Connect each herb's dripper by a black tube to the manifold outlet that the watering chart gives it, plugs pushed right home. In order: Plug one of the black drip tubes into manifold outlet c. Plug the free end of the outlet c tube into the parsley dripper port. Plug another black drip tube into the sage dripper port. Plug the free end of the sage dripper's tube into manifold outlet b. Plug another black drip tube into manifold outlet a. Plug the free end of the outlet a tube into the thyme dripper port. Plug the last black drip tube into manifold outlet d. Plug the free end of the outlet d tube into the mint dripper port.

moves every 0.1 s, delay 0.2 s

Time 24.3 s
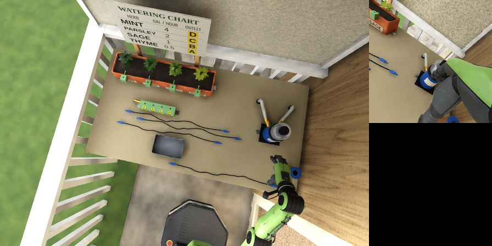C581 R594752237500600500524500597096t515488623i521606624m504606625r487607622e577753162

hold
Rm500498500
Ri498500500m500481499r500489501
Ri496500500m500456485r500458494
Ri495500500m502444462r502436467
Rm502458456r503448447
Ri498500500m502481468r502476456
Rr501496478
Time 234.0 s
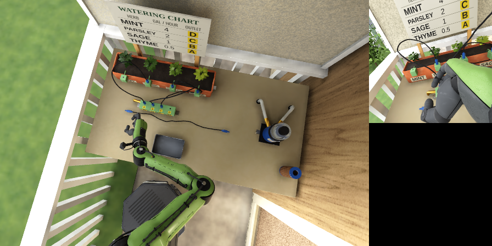C581 R428758295434567534548502588016t517525606i517569607m507544574r490540566e511714221

hold
hold
hold
hold
hold
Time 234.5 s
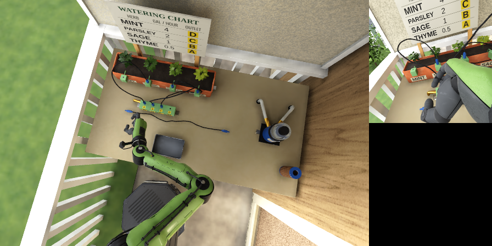C581 R427758295434567534548502588016t517525606i517569607m507544574r490540566e510714222

hold
R506501499500500495500 B500500500
R511502499501500490500
R517504499501499485500
R521505498501499482500
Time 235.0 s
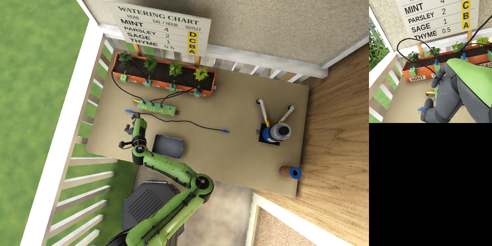C581 R429759295439571534548499588016t517525606i517569607m507544574r490540566e511713222

R524505498501500481500
R526506497500500481500
R527507497500500480500
R529507497499501480500
R531508497499502481500
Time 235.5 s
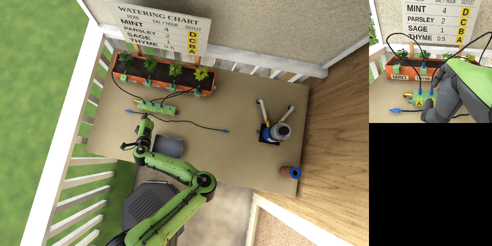C581 R443762294466587535543482588016t517525606i517569607m507544574r490540566e513705225

R533508498498502481500
R534510497497502480500
R535510497497502480500
R538510497496503481500
R539509498496504481500
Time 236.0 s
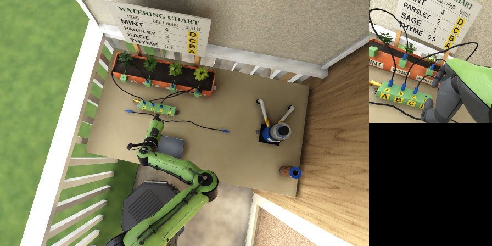C581 R462767293500595532538471588016t517525606i517569607m507544574r490540566e515700226

R541511497496504482500
R544511496495504482500
R547511496494504482500
R548512495494505482500
R549513495493505483500
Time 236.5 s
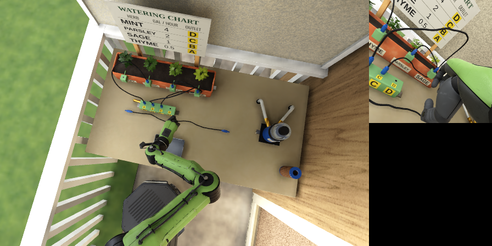C581 R486773291533591523533466588016t517525606i517569607m507544574r490540566e516698225

R551514494492505484500
R551514494492505486500
R551515493492504487500
R551515494492503489500
R552515495492502490500
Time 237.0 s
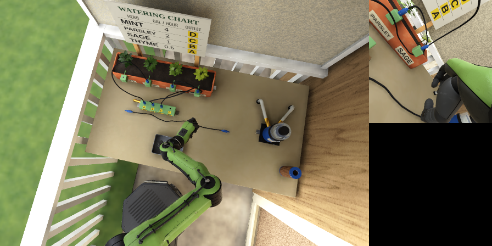C581 R514780288559581508531469590016t517525606i517569607m507544574r490540566e518700221

R552516497491501492500
R552517499491499494500
R550518499490496497500
R546519498490494499500
R535517498492494501500
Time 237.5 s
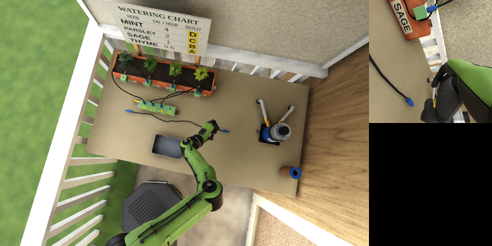C581 R542789286569573495527481594016t517525606i517569607m507544574r490540566e519704217

R523513498494494503500
R513508499496495503500
R508505498498497502500
R504502499499498501500
hold
